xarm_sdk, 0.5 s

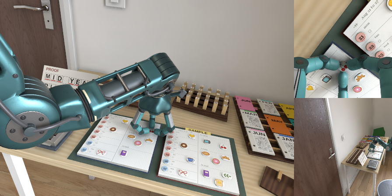R 411 -244 8, 0 0 -100, -99 -13 0, 17, tips 0 -16 136, 15 9 136, -15 8 136. Base. Camera -62 -282 410, 85 11 -51, 18 -98 8
arm.set_servo_cartesian([410.6, -244.3, 7.9, -179.8, 0.0, -82.2])
arm.set_gripper_position(98)
arm.move_thumb(0.0, -16.3, 136.1)
arm.move_index(14.9, 8.6, 135.8)
arm.move_middle(-14.7, 8.5, 136.0)
base.move(0.0, 0.0, 0.0)

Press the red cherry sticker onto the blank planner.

arm.set_servo_cartesian([410.6, -244.3, 6.8, -179.8, 0.0, -82.4])
arm.set_gripper_position(137)
arm.move_thumb(0.0, -19.6, 135.9)
arm.move_index(18.2, 10.8, 135.7)
arm.move_middle(-17.9, 10.6, 135.8)
base.move(-0.1, 0.0, 0.0)
